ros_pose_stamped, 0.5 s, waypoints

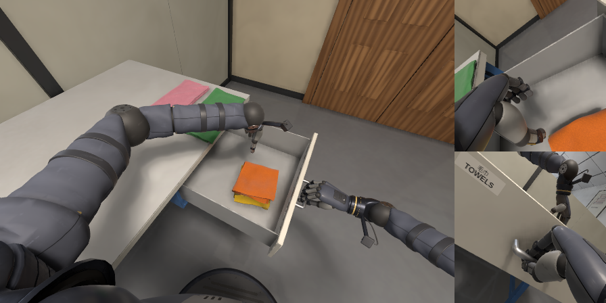R 468 -188 666, 19 61 -77, 23 73 64, 0, tips 17 42 124, 21 51 126, 6 44 123, -12 48 121, -27 59 109. L 625 12 752, -7 1 -100, -99 8 7, 63, tips 15 -8 124, 21 -86 125, 4 -86 125, -12 -86 122, -28 -89 109. Base. Head 12 50. Camera 127 15 1280, 63 13 -77, 21 -98 0
right_pose: {position: {x: 0.4682, y: -0.1882, z: 0.6657}, orientation: {x: 0.139, y: 0.929, z: 0.338, w: 0.049}}
right_gripper: {position: 0.0000}
right_thumb: {thumb_x: 0.0165, thumb_y: 0.0419, thumb_z: 0.1237}
right_index: {index_x: 0.0214, index_y: 0.0514, index_z: 0.1259}
right_middle: {middle_x: 0.0057, middle_y: 0.0435, middle_z: 0.1230}
right_ring: {ring_x: -0.0123, ring_y: 0.0478, ring_z: 0.1214}
right_little: {little_x: -0.0274, little_y: 0.0591, little_z: 0.1087}
left_pose: {position: {x: 0.6254, y: 0.0119, z: 0.7523}, orientation: {x: 0.678, y: -0.734, z: -0.025, w: 0.024}}
left_gripper: {position: 0.0628}
left_thumb: {thumb_x: 0.0149, thumb_y: -0.0079, thumb_z: 0.1241}
left_index: {index_x: 0.0212, index_y: -0.0855, index_z: 0.1249}
left_middle: {middle_x: 0.0037, middle_y: -0.0859, middle_z: 0.1252}
left_ring: {ring_x: -0.0124, ring_y: -0.0864, ring_z: 0.1218}
left_little: {little_x: -0.0276, little_y: -0.0885, little_z: 0.1093}
base: {forward: 0.0000, left: 0.0000, turn_left: 0.000}
head: {pan: 0.210, tilt: 0.871}

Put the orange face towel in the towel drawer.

right_pose: {position: {x: 0.4383, y: -0.1874, z: 0.6675}, orientation: {x: 0.138, y: 0.930, z: 0.338, w: 0.049}}
right_thumb: {thumb_x: 0.0194, thumb_y: 0.0718, thumb_z: 0.1081}
right_index: {index_x: 0.0192, index_y: 0.0324, index_z: 0.1169}
right_middle: {middle_x: 0.0049, middle_y: 0.0396, middle_z: 0.1208}
right_ring: {ring_x: -0.0113, ring_y: 0.0448, ring_z: 0.1198}
right_little: {little_x: -0.0268, little_y: 0.0586, little_z: 0.1088}
left_pose: {position: {x: 0.5978, y: 0.0128, z: 0.7526}, orientation: {x: 0.674, y: -0.738, z: -0.026, w: 0.023}}
left_thumb: {thumb_x: 0.0150, thumb_y: -0.0077, thumb_z: 0.1240}
left_index: {index_x: 0.0212, index_y: -0.0857, index_z: 0.1249}
left_middle: {middle_x: 0.0037, middle_y: -0.0861, middle_z: 0.1252}
left_ring: {ring_x: -0.0123, ring_y: -0.0866, ring_z: 0.1218}
left_little: {little_x: -0.0274, little_y: -0.0882, little_z: 0.1093}
base: {forward: 0.0248, left: 0.0000, turn_left: -0.001}
